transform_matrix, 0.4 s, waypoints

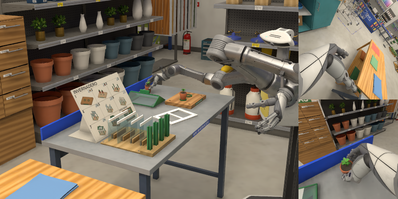R 795 -701 43, 65 23 -72, 34 -94 0, 44, tips 13 19 134, 26 79 136, 7 80 136, -11 43 71. L 283 544 309, 93 3 -36, 19 -88 43, 104, tips 9 10 133, 25 -112 135, 6 -113 135, -11 -113 131. Base. Camera 576 1999 865, 8 -94 -32, -100 -8 -1
right matrix: 0.682 0.335 0.650 0.795 0.244 -0.942 0.229 -0.701 0.689 0.002 -0.724 0.043; gripper: 0.044; thumb: 0.013 0.019 0.134; index: 0.026 0.079 0.136; middle: 0.007 0.080 0.136; ring: -0.011 0.043 0.071
left matrix: 0.305 0.189 0.934 0.283 0.465 -0.885 0.027 0.544 0.831 0.426 -0.358 0.309; gripper: 0.104; thumb: 0.009 0.010 0.133; index: 0.025 -0.112 0.135; middle: 0.006 -0.113 0.135; ring: -0.011 -0.113 0.131
base: 0.000 0.000 0.000

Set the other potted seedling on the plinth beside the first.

right matrix: 0.682 0.335 0.650 0.796 0.244 -0.942 0.229 -0.701 0.689 0.002 -0.724 0.045; gripper: 0.027; thumb: 0.014 0.035 0.132; index: 0.025 0.071 0.134; middle: 0.007 0.071 0.133; ring: -0.011 0.043 0.066
left matrix: 0.306 0.189 0.933 0.283 0.467 -0.884 0.026 0.544 0.830 0.427 -0.359 0.309
